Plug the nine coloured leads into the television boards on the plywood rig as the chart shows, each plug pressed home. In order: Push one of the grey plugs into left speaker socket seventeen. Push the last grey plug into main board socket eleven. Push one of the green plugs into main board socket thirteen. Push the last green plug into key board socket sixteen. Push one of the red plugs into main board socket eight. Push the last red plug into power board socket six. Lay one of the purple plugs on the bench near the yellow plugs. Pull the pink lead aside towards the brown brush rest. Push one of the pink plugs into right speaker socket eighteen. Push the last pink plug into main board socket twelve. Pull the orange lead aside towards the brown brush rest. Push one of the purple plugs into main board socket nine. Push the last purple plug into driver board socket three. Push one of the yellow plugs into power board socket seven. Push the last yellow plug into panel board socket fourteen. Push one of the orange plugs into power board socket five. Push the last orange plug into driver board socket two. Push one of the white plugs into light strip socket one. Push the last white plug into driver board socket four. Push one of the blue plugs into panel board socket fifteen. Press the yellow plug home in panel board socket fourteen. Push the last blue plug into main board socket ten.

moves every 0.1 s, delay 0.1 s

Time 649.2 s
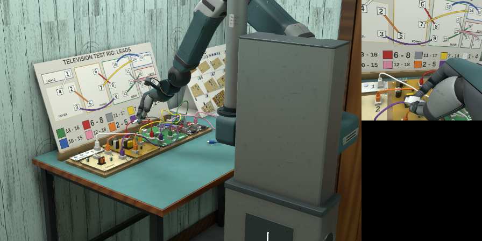C518 R466637679462592488468499595001t515535624i516559625m507545563e541524618

R504461552510479477500
R504461551512476478500
R505464547513475480500
R504477530509483488500
R502491512504493495500
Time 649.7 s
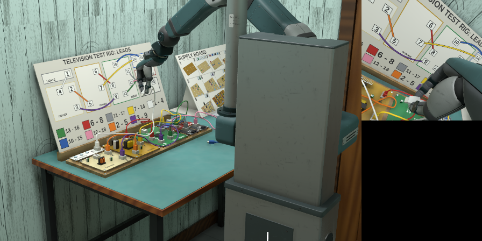C518 R469619702499600499435500576001t515535624i516559625m507545563e544526624

hold
Rt502513496i501488496
Rt501508498i500493498
hold
R501500500 B498500500
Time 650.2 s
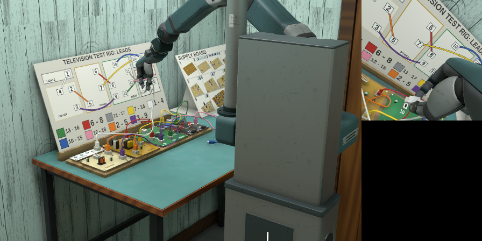C518 R470619703500600500434500575002t515535625i516559626m507545563e544527624

B491500500
B480500498
B467500496
B455500495
B445500494
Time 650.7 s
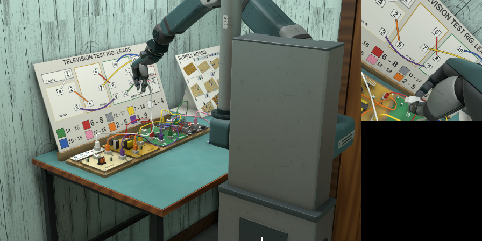C518 R463619694500600500435500576002t515535625i516559626m507545563e536527615

B439500493
B434501492
B432501492
B432501493
B436500495
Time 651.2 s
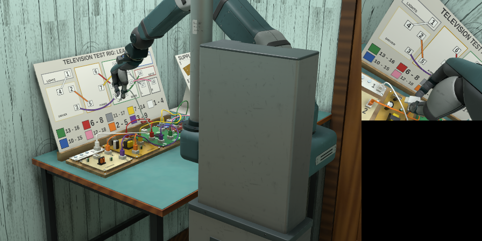C518 R446619671500600500437500578002t515535625i516559626m507545563e517527590

B441500495
B450500495
B460500494
B472500497
B484500498
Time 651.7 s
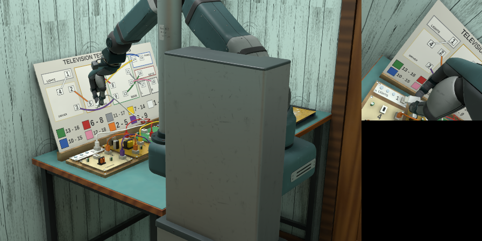C518 R432619654500600500438500579002t515535625i516559626m507545563e502527572

hold
hold
hold
hold
hold
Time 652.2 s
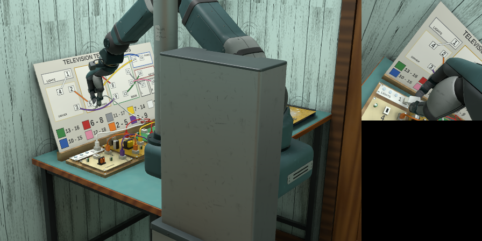C518 R432619654500600500438500579002t515535625i516559626m507545563e502527571

hold
hold
R501521507503498499500
R502543515506495499500
R503554519508495499500t502510497i502491497
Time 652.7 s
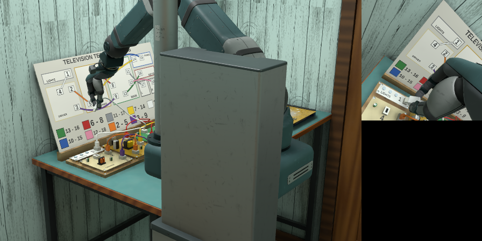C518 R432627657501600504436498577002t515535625i516559626m507545563e500531574

R502551517508495499500t502512496i502489496
R502547513507496499500t502513496i502488496
R500543511505497499500t502515495i502486495
R498538507503498500500t501516494i502484494
R496533504502498500500t502518494i503483494
